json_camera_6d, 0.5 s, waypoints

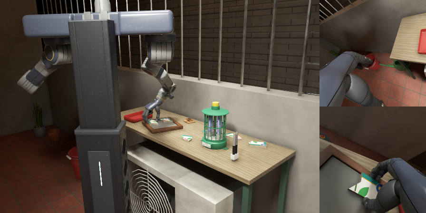R -48 88 1665, -3 97 26, -94 6 -35, 45, tips 15 17 124, 23 77 125, 6 77 125, -10 43 56, -22 42 51. L -438 -184 1578, 3 96 27, -8 27 -96, 96, tips 15 12 123, 21 -106 124, 4 -106 125, -13 -107 122, -28 -104 102. Base. Camera 568, -3 -96 -27
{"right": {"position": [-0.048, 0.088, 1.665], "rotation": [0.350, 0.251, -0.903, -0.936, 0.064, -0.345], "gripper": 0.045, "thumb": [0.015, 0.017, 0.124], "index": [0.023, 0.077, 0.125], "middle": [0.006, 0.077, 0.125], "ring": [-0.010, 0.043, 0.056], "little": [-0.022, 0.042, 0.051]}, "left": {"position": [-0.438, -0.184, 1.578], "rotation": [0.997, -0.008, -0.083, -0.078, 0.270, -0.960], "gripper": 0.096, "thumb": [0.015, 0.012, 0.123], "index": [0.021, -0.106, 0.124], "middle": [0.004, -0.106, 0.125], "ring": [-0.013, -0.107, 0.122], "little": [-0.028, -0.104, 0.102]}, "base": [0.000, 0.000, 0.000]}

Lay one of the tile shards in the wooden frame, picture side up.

{"right": {"position": [-0.047, 0.088, 1.665], "rotation": [0.350, 0.253, -0.902, -0.935, 0.036, -0.352], "gripper": 0.050, "thumb": [0.015, 0.014, 0.124], "index": [0.024, 0.081, 0.125], "middle": [0.006, 0.081, 0.125], "ring": [-0.010, 0.043, 0.056], "little": [-0.021, 0.041, 0.052]}, "left": {"position": [-0.438, -0.184, 1.578], "rotation": [0.997, -0.007, -0.083, -0.078, 0.271, -0.959], "gripper": 0.096, "thumb": [0.015, 0.012, 0.123], "index": [0.021, -0.106, 0.124], "middle": [0.004, -0.106, 0.125], "ring": [-0.013, -0.107, 0.122], "little": [-0.028, -0.104, 0.102]}, "base": [0.000, 0.000, 0.000]}
